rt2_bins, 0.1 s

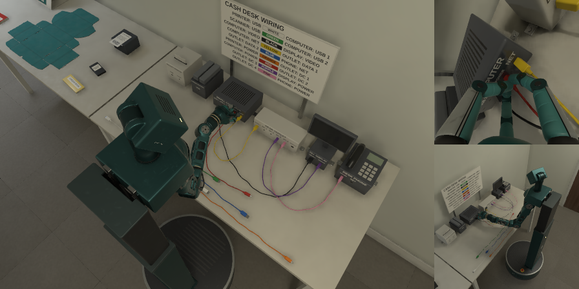R 614 170 55, 77 1 -64, -64 -2 -77, 3, tips 0 5 143, 11 6 152, -11 6 151. Base. Camera -162 -403 1292, 40 35 -85, 63 -77 -3

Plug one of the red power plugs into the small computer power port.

0 125 128 129 128 128 128 255 128 122 134 146 138 141 110 138 141 128 128 128
